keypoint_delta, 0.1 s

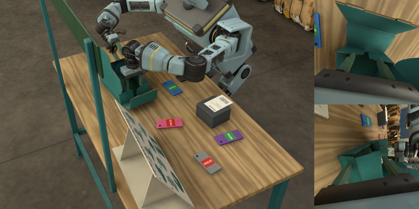R -222 1061 1659, 47 49 -73, 28 -87 -41, 90. L -142 1082 1433, -1 100 0, -84 -1 -54, 65. Base. Camera 1172, -2 64 77, 100 3 0

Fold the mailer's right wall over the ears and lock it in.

R499508500505480492492531511 L500517500500500498508498503 B500500500
